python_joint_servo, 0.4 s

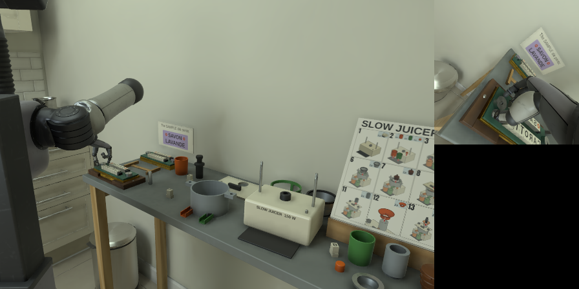R joints 109 25 54 107 -111 -82 131, 500 -82 888, 0 0 -100, 68 -73 0, 20, tips 13 17 104, 13 62 105, 5 37 62, -8 34 55. Torso joints 767. Base. Camera -739 -522 1331, 96 -3 -28, -3 -100 2
arm.servo_j([1.899, 0.434, 0.947, 1.862, -1.944, -1.427, 2.292])
arm.gripper.move(0.020)
arm.move_thumb(0.013, 0.017, 0.104)
arm.move_index(0.013, 0.062, 0.105)
arm.move_middle(0.005, 0.037, 0.062)
arm.move_ring(-0.008, 0.034, 0.055)
torso.move(0.767)
base.move(0.000, 0.000, 0.000)

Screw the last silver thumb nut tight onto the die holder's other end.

arm.servo_j([1.953, 0.542, 0.888, 1.983, -2.113, -1.222, 2.037])
arm.move_index(0.013, 0.063, 0.105)
torso.move(0.766)
